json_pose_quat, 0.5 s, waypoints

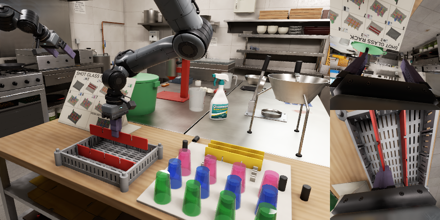R 260 -82 951, 0 0 -100, -100 10 0, 3. L 423 309 1216, 77 0 -64, 0 100 0, 94. Base. Camera -406 -550 1307, 88 36 -31, 38 -92 3
{"right": {"position": [0.260, -0.082, 0.951], "rotation": [0.001, -0.673, 0.740, 0.000], "gripper": 0.003}, "left": {"position": [0.423, 0.309, 1.216], "rotation": [0.423, 0.000, 0.906, -0.002], "gripper": 0.094}, "base": [0.000, 0.000, 0.000]}

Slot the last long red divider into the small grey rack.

{"right": {"position": [0.257, -0.082, 0.925], "rotation": [0.001, -0.676, 0.737, 0.000], "gripper": 0.000}}
